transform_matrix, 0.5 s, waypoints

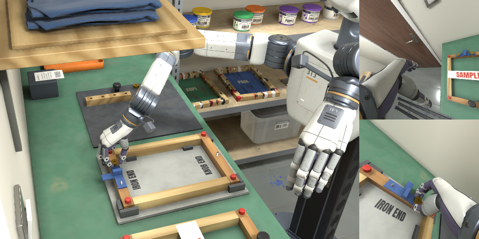R 667 -343 64, 0 1 -100, 95 -31 0, 17, tips 15 30 124, 24 60 125, 7 64 125, -10 40 62, -21 40 56. L 612 255 411, 0 0 -100, -97 -24 0, 96, tips 15 12 123, 21 -106 124, 4 -106 125, -13 -107 122, -28 -104 102. Base. Camera 1209 550 924, -56 -62 -56, -76 65 5
right matrix: 0.308 0.951 0.001 0.667 0.951 -0.308 0.008 -0.343 0.008 -0.001 -1.000 0.064; gripper: 0.017; thumb: 0.015 0.030 0.124; index: 0.024 0.060 0.125; middle: 0.007 0.064 0.125; ring: -0.010 0.040 0.062; little: -0.021 0.040 0.056
left matrix: 0.236 -0.972 0.002 0.612 -0.972 -0.236 -0.002 0.255 0.002 -0.001 -1.000 0.411; gripper: 0.096; thumb: 0.015 0.012 0.123; index: 0.021 -0.106 0.124; middle: 0.004 -0.106 0.125; ring: -0.013 -0.107 0.122; little: -0.028 -0.104 0.102
base: 0.000 0.000 0.000

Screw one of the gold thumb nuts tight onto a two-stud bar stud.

right matrix: 0.960 0.281 0.002 0.668 0.281 -0.960 0.007 -0.344 0.004 -0.006 -1.000 0.064; gripper: 0.002; thumb: 0.016 0.041 0.122; index: 0.023 0.056 0.124; middle: 0.006 0.059 0.123; ring: -0.010 0.041 0.058; little: -0.021 0.040 0.052
left matrix: 0.236 -0.972 0.002 0.611 -0.972 -0.236 -0.002 0.255 0.003 -0.001 -1.000 0.412
